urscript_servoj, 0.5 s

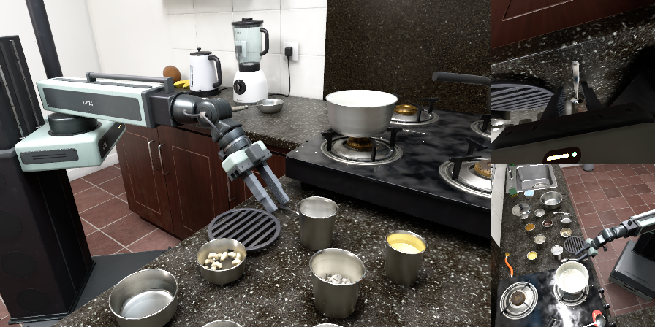R joints 35 46 -10 -47 14, 636 -455 21, 49 -50 -72, 71 70 0, 36. Torso joints 544. Camera 527 -1128 429, 6 91 -41, 100 -9 -5
servoj([0.6190, 0.046, -0.1663, -0.8134, 0.2439])
rq_move(171)
set_torso([0.544])

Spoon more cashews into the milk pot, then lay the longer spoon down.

servoj([0.6066, 0.076, -0.2000, -0.8153, 0.2977])
